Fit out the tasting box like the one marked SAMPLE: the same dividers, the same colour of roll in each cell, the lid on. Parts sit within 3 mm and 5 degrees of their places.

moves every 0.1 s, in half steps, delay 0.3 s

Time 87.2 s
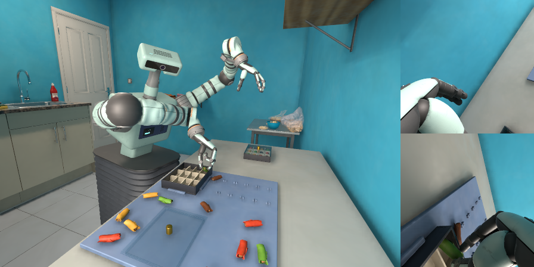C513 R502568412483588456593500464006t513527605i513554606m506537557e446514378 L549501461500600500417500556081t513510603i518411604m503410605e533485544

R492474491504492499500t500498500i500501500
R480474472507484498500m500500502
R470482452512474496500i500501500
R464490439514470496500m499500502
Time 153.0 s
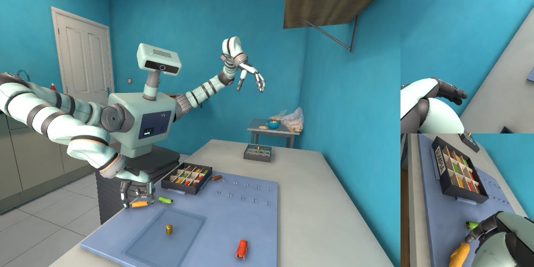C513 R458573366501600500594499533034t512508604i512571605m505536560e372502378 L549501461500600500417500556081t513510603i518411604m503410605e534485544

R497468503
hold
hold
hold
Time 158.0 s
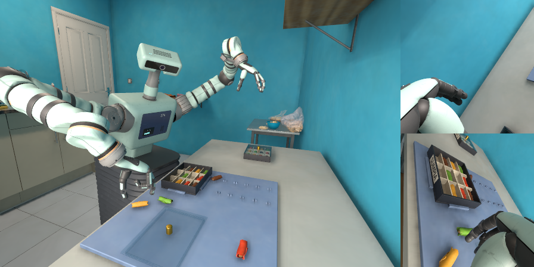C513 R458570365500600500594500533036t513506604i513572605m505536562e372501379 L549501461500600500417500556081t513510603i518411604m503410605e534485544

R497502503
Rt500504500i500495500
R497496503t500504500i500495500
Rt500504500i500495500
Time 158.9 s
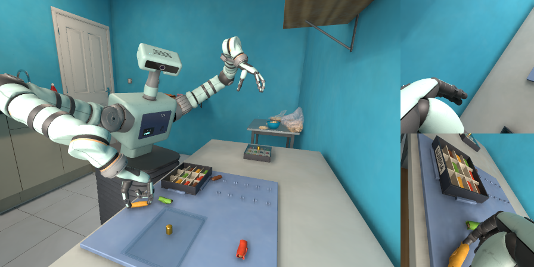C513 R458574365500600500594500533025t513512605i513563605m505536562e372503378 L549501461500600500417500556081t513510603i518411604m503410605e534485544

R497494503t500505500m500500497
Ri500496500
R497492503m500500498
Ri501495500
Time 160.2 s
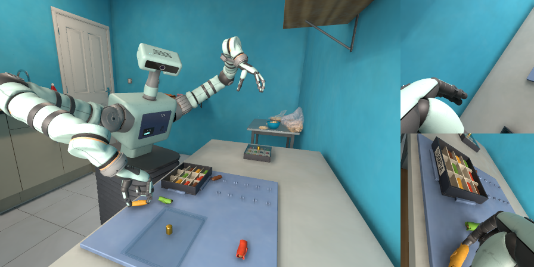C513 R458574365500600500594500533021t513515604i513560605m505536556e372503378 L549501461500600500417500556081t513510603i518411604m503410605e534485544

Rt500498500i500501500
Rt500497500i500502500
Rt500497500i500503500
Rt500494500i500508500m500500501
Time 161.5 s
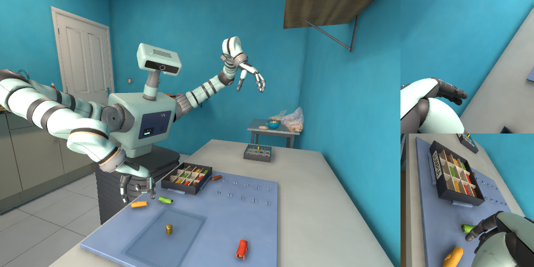C513 R457568365500600500594500533035t512507604i513573605m505536562e372498380 L549501461500600500417500556081t513510603i518411604m503410605e534485544

hold
R497496503
hold
R497500503
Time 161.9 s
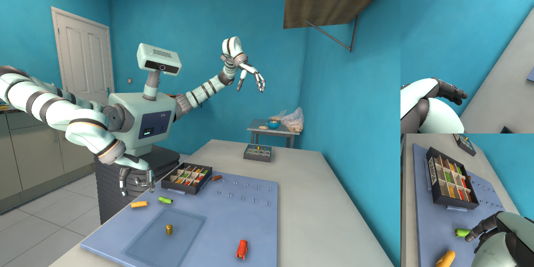C513 R458566365500600500594500533035t512507604i513573605m505536562e372498380 L549501461500600500417500556081t513510603i518411604m503410605e534485544

R495518503
R495536503
R497534503
R497524501t500503500i500497500
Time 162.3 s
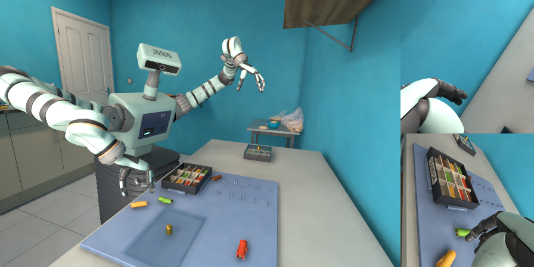C513 R457568365500600500594500533035t512507604i513573605m505536562e372499380 L549501461500600500417500556081t513510603i518411604m503410605e534485544

R497512503t500505500i500495500
R497502503t500505500i500495500
Rt500505500i500495500
Rt500504500i500495500
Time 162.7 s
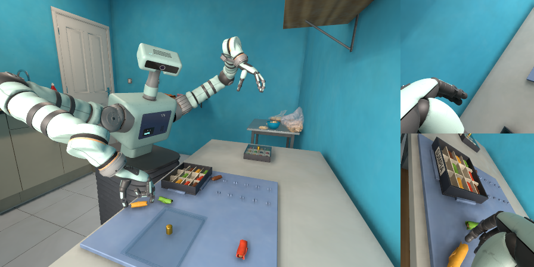C513 R457574365500600500594500533032t513508604i513570605m505536562e372503378 L549501461500600500417500556081t513510603i518411604m503410605e534485544

Rt500504500i500495500
Rt500504500i500495500
Rt500501500i500498500
Rt500504500i500496500m500500498
Rm500500497
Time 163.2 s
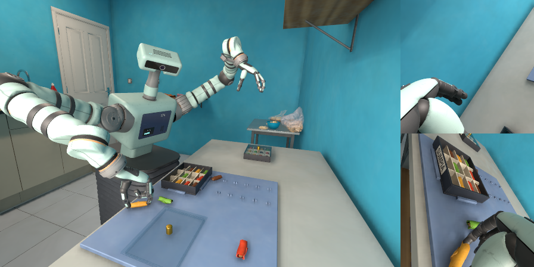C513 R457574365500600500594500533024t513513604i513564605m505536562e372503378 L549501461500600500417500556081t513510603i518411604m503410605e534485544

Rt500506499i500495499
R497494501i500494499m500500497
R497492501t500506499
R499492504m500500498
R501494504m500501498
hold
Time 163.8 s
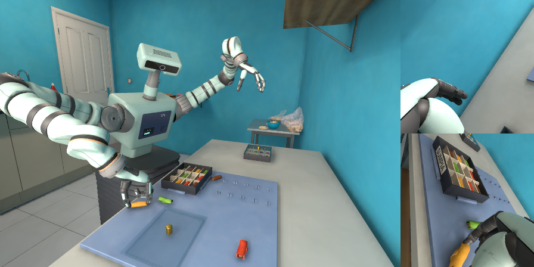C513 R457574365500600500594500533022t513515604i512563605m505536559e372503378 L549501461500600500417500556081t513510603i518411604m503410605e534485544

hold
hold
R497498503
R497500503t500503500i501497500
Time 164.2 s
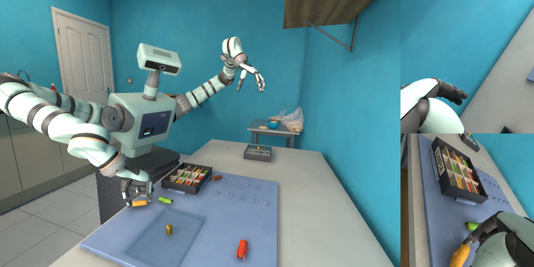C513 R458574365500600500594500533022t512516604i512562605m505537557e372503378 L549501461500600500417500556081t513510603i518411604m503410605e534485544

Rt500501500i500499500
R499500504t500499500i500501500
Rt500498500i500502500
Rt500498500i500502500
R497496501t500497500i500503500
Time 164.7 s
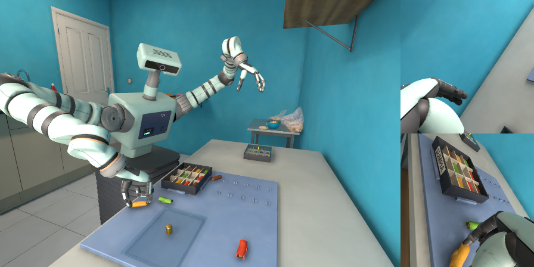C513 R458574366500600500594500533022t512515604i512562605m505537557e372503378 L549501461500600500417500556081t513510603i518411604m503410605e534485544

Rt500494500i500507500m500500501
Rt500494500i500508500m500499503
R497494503i500506500m500499504
R497484503i500502500m500500504
R497472503t500498500i500501500m500500503
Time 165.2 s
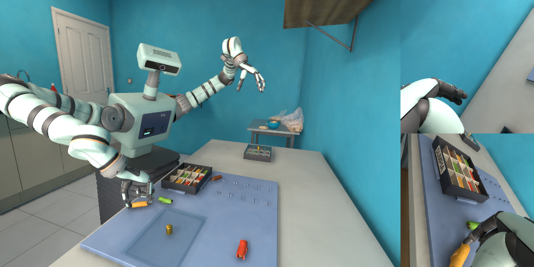C513 R458574365500600500594500533029t512511604i512567605m505537557e372504378 L549501461500600500417500556081t513510603i518411604m503410605e534485544

R497458503499502497500i500501500
R497452503
R497468503500500500500
hold
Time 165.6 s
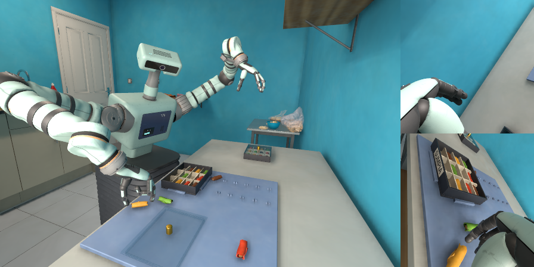C513 R458571365500600500595500533034t512507604i512571605m505537561e372500380 L549501461500600500417500556081t513510603i518411604m503410605e534485544

hold
hold
hold
R497516501
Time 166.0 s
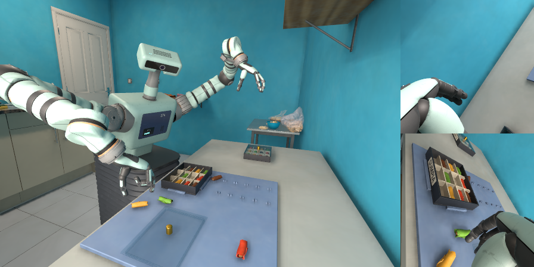C513 R458566366500600500595500532035t512506604i512572605m505536562e372498381 L549501461500600500417500556081t513510603i518411604m503410605e534485544

R498536499
R498538499
R497526501t501503500i501497500
R497512503t501506500i501495500
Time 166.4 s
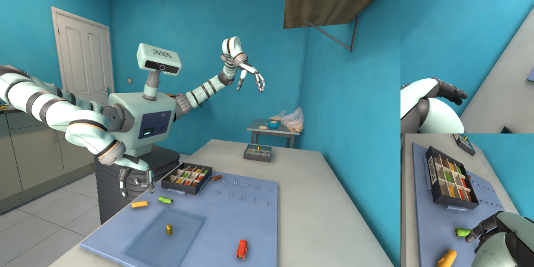C513 R458569365500600500595500532035t512506604i512572605m505536562e372501379 L549501461500600500417500556081t513510603i518411604m503410605e534485544

Ri500495500
Rt500505500i500495500
Rt500504500i500495500
Rt500504500i500495500
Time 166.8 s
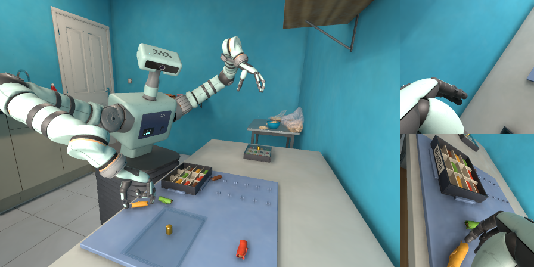C513 R458574365500600500595500532030t513510604i513569605m505536562e372503378 L549501461500600500417500556081t513510603i518411604m503410605e534485544

Ri500495500
Rt500502500i500497500
Rt500504500i500496500m500500498
R497498503t500506499i500495499m500500497
hold
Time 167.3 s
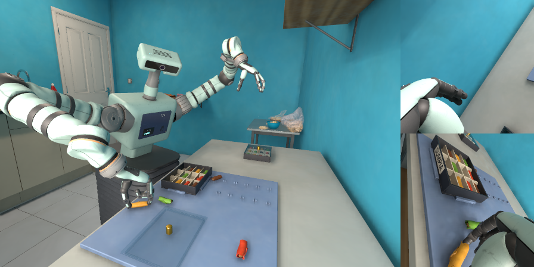C513 R458574365500600500595500532024t513514605i513563606m505537561e372503378 L549501461500600500417500556081t513510603i518411604m503410605e534485544

R497494503t500506499i501495499m500500497
hold
R499492504m500500498
hold
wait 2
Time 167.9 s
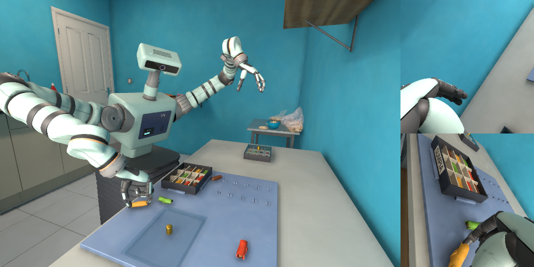C513 R458574365500600500595500532022t513515604i513563605m505537558e372503378 L549501461500600500417500556081t513510603i518411604m503410605e534485544

R497498503
R497500503t500503500
R497500503t500501500i500499500
R497500501t500499500i500501500
Rt500499500i500502500
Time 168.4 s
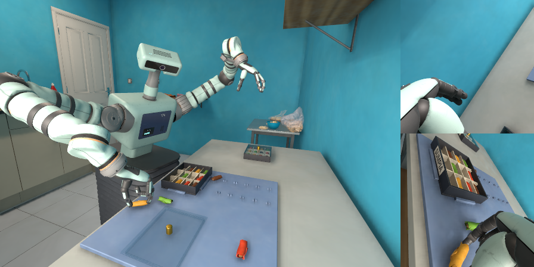C513 R458574365500600500595500532021t513516604i513562605m505537557e372503378 L549501461500600500417500556081t513510603i518411604m503410605e534485544

Rt500498500i500502500
R497496503t500497500i500503500
Rt500494500i500506500m500500501
Rt500494500i500506500m500500503
R497494503m500500504
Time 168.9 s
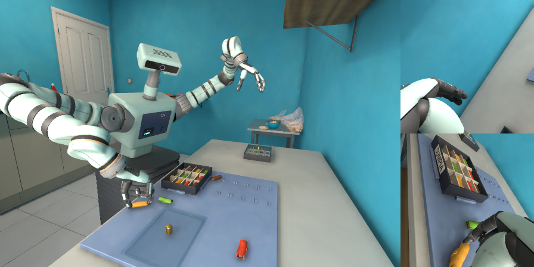C513 R458574365500600500595500532025t512513604i513565605m505537557e372503378 L549501461500600500417500556081t513510603i518411604m503410605e534485544

R497484503m500500504
R497472503i499502500
R497458503t500498500
R497452503i500502500
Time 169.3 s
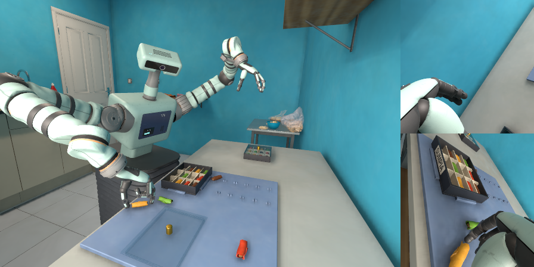C513 R458573365500600500595500532033t512508604i513570605m505536561e372502378 L549501461500600500417500556081t513510603i518411604m503410605e534485544

R499468502
hold
hold
hold
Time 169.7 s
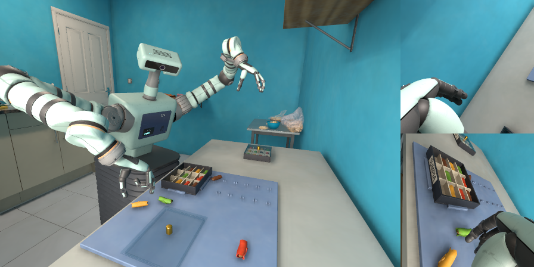C513 R458566366500600500595500532035t512506604i513572605m505536562e372498381 L549501461500600500417500556081t513510603i518411604m503410605e534485544

R497496503
hold
R497500503
R497518503500498500500
R497534503500496500500
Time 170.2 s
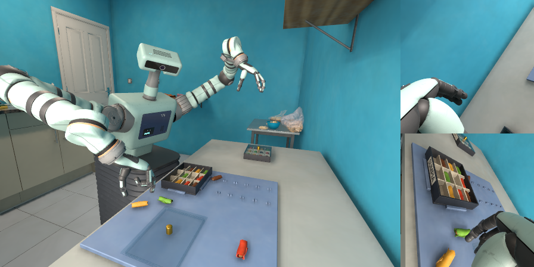C513 R458566365500600500595500532036t512506604i513572605m505536562e372498381 L549501461500600500417500556081t513510603i518411604m503410605e534485544

R497534501
R497524501t501504500i500497500
R497512503t501506500i500494500
R497504503t500506500
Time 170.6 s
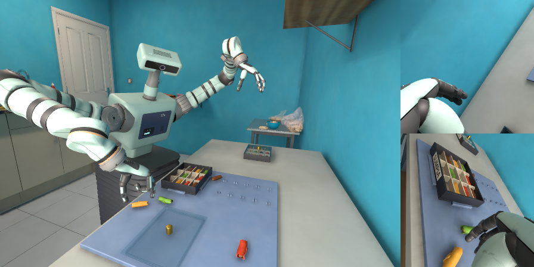C513 R458572365500600500594500534036t512506604i513572605m505536562e372502378 L549501461500600500417500556081t513510603i518411604m503410605e534485544

R497498503t500505500i500495500
Rt500504500i500495500
Rt500504500i500495500
Ri500495500
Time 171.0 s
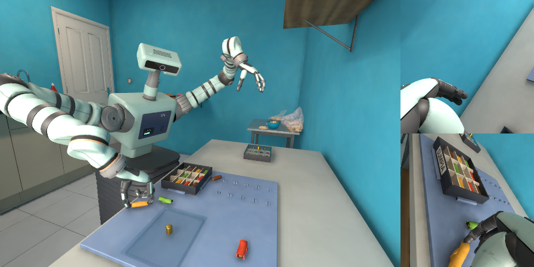C513 R457574365500600500594500534027t513512604i513567605m505536562e372503378 L549501461500600500417500556081t513510603i518411604m503410605e534485544

Ri500497500
Rt500504500i500497500m500500498
Rt500506499i500495499m500500497
hold
R497494503m500500497
Rt500505500
R497492503m500500498
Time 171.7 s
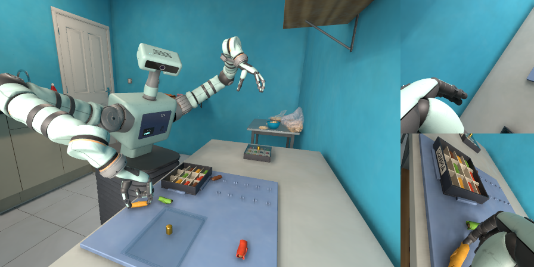C513 R457574365500600500594500534023t513514604i512563605m505537560e372503378 L549501461500600500417500556081t513510603i518411604m503410605e534485544

hold
hold
hold
R499498502i501495499
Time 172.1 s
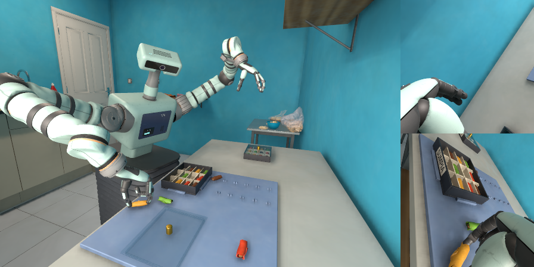C513 R457574366500600500594500534022t513515604i512563605m505537557e372502378 L549501461500600500417500556081t513510603i518411604m503410605e534485544

R499500502i501496500
R497500503t500501500i500499500
R497500503t500499500i500501500
Rt500498500i500502500
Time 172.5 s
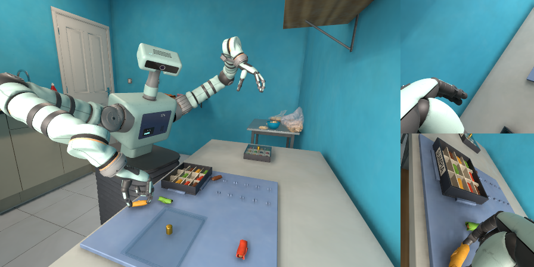C513 R458574365500600500594500534021t513516605i513562605m505537557e372503378 L549501461500600500417500556081t513510603i518411604m503410605e534485544

Rt500498500i500502500
Rt500497500i500503500
Rt500494500i500506500m500500501
Rt500494500i500506500m500500503
R497494503m500500504
R497484503m500500504
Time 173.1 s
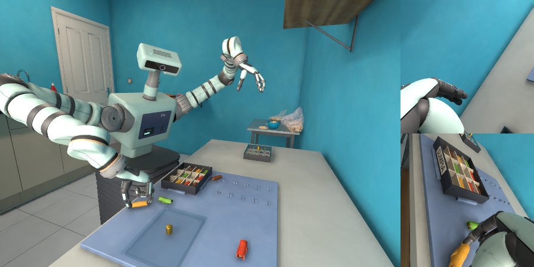C513 R458574365500600500594500534025t513513605i513565605m505537557e372503378 L549501461500600500417500556081t513510603i518411604m503410605e534485544

R499472502t500498500i500502500
R499458502t500498500
R497452503m500500501
R497466503i500501500
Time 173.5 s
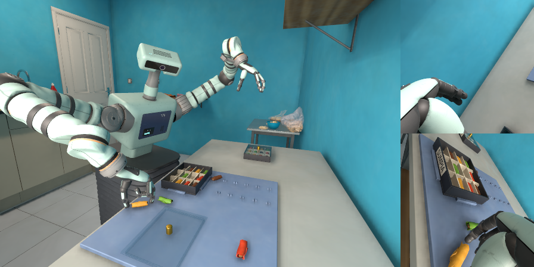C513 R458573366500600500594500534033t513508605i513570605m505536561e372502378 L549501461500600500417500556081t513510603i518411604m503410605e534485544

R497488503
hold
R497498501
hold
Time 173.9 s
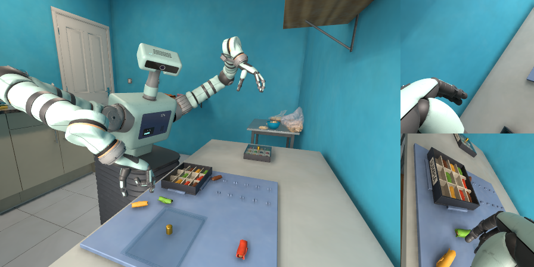C513 R458566366500600500594500534035t512506605i513572605m505536562e372498380 L549501461500600500417500556081t513510603i518411604m503410605e534485544

hold
R497518503
R497538503
R497536501
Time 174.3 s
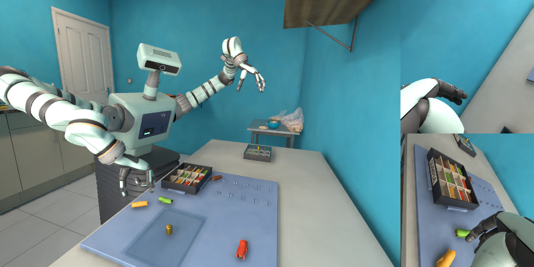C513 R458566365500600500594500534035t512506605i513572605m505536562e372498380 L549501461500600500417500556081t513510603i518411604m503410605e534485544

R497524501t500502500i500497500
R497512503t500504500i500494500
R497502503499500502500
Rt500504500i500495500
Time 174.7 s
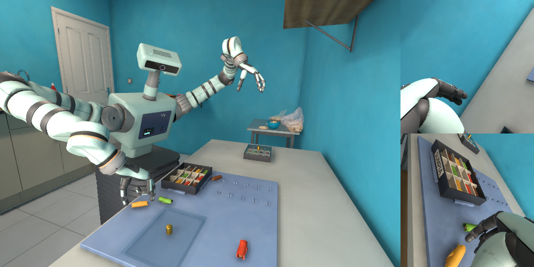C513 R458573365500600500594500534035t512506605i513572605m505536562e372503378 L549501461500600500417500556081t513510603i518411604m503410605e534485544

Rt500504500i500495500
Rt500504500i500495500
Rt500504500i500495500
Rt500500499i500499500
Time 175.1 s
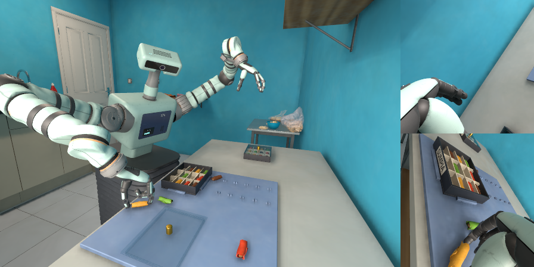C513 R457574365500600500594500534027t513511605i513565605m505536562e372504378 L549501461500600500417500556081t513510603i518411604m503410605e534485544

Rt501504499i501496499m500500499
Rm500500497
Rt500505500i500495500
Rt500505500i500496500m500500497
R497494503m500500497
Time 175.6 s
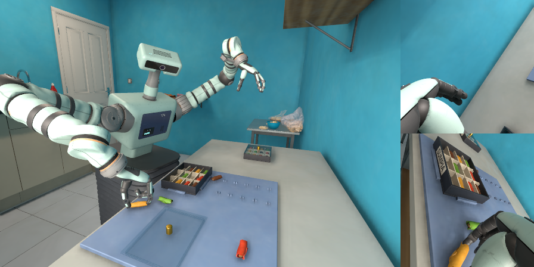C513 R457574365500600500594500534025t513512604i513562605m505536562e372504378 L549501461500600500417500556081t513510603i518411604m503410605e534485544

R499492504t500505499i501495499
hold
hold
hold
